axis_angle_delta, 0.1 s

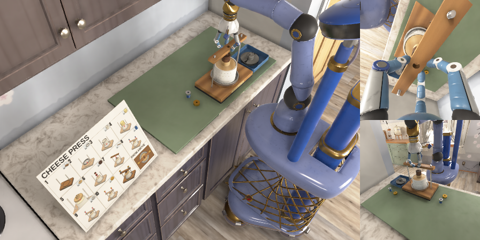R 444 5 241, -2 0 -100, 100 0 -2, 34, tips 0 -31 147, 17 14 144, -17 14 144. Base. Camera -229 1039 1231, 43 -45 -78, -74 -68 -1

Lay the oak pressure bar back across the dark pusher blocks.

position: -0.1 -0.1 -0.5; gripper: 1.9; thumb: 0.0 1.4 -0.4; index: -0.6 -0.8 -0.3; middle: 0.5 -0.8 -0.2
base: 0.0 0.0 0.0
